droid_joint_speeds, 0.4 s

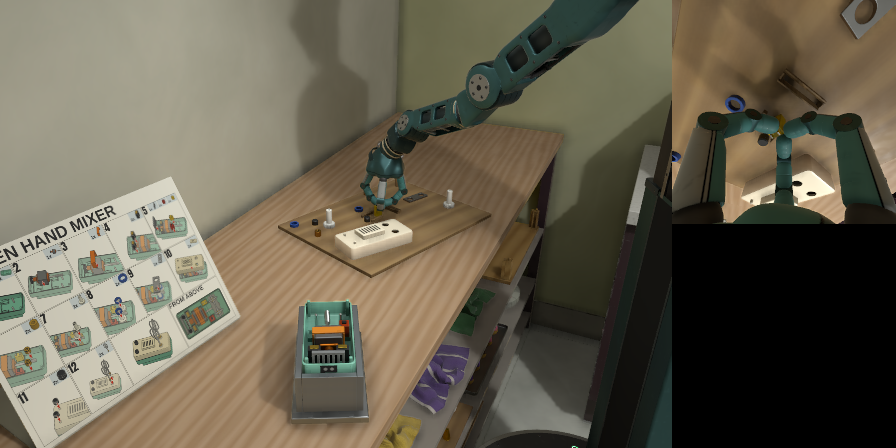R joints 53 40 25 26 -27 148, 433 -415 31, 7 2 -100, -77 64 -4, 10, tips 0 -15 136, 8 4 133, -13 7 136. Torso joints 824. Base. Camera 511 1020 702, 2 -89 -45, -100 -2 -1

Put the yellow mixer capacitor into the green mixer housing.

[0.00, -0.24, 0.75, -0.31, -0.47, 0.36, 1.00, 0.000, 0.000, 0.000, 0.000, 0.000, 0.000, 0.000, 0.000, 0.000, 0.000, 0.000, 0.000, 0.000]
